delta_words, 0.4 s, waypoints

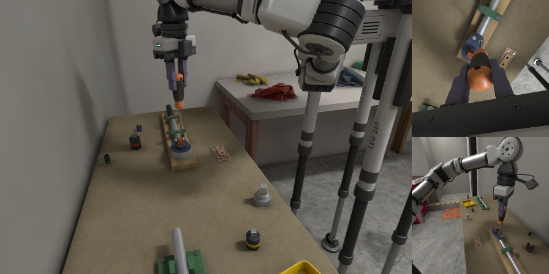R -83 175 695, -2 100 1, 61 0 79, 29. Camera 392, -2 44 90, 100 4 0

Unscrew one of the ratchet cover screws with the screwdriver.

R down 2 ccw 52 close 9
